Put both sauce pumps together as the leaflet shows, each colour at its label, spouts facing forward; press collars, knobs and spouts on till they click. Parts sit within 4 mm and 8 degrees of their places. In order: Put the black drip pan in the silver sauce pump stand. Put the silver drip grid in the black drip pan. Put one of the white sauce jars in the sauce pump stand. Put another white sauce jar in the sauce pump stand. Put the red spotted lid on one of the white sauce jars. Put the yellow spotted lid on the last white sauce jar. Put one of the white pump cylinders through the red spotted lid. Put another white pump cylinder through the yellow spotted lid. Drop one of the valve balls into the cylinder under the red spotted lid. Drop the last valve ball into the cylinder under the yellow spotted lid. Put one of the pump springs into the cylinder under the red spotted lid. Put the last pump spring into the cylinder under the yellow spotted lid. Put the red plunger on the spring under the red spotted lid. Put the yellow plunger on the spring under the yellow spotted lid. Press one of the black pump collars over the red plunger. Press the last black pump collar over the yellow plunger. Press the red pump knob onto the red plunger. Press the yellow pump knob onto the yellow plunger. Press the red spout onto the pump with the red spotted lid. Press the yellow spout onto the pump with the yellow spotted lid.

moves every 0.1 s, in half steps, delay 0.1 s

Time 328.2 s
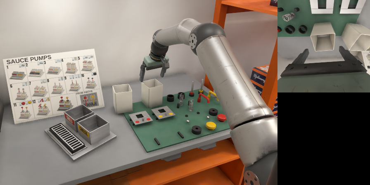C528 R514625517485594530411500455106e547547416

R501508498
R499518498
R498528499
R500536500
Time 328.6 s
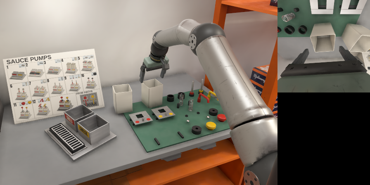C528 R514627517485594530411500455106e547548416

R500538500
R500534500501502502500
R500528500
R500520500500500500500
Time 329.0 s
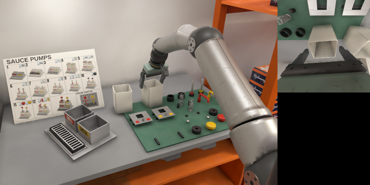C528 R514635517484594530411500455106e547550417

R500510500
hold
hold
R500500500500500500468
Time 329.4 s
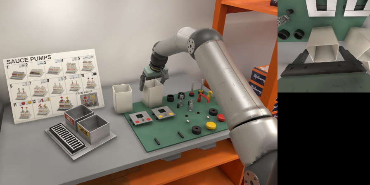C528 R514638517484594530411500455106e547552418

R500500500
hold
hold
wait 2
R500484500500500500490
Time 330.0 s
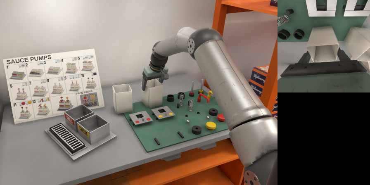C528 R514638517484594530411500455082e547552418

R500464500
R498434499
R493412496
R476402487500498500500
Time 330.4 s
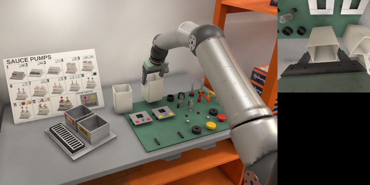C528 R514627517484594530411500455082e547548416

R458406478500496500500
R438420467500494500500
R426434460500494500500
R416450457500494500500
